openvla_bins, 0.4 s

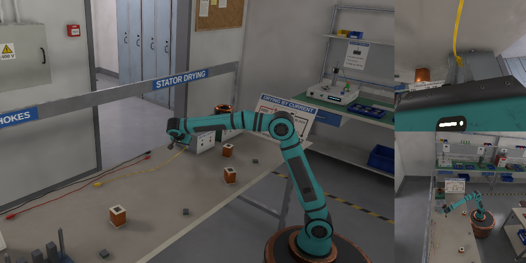R -71 86 1949, 22 50 84, -91 -22 36, 12. Base. Camera 949, 6 -91 -40

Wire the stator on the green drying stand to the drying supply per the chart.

199 133 109 131 88 110 0 128 128 128
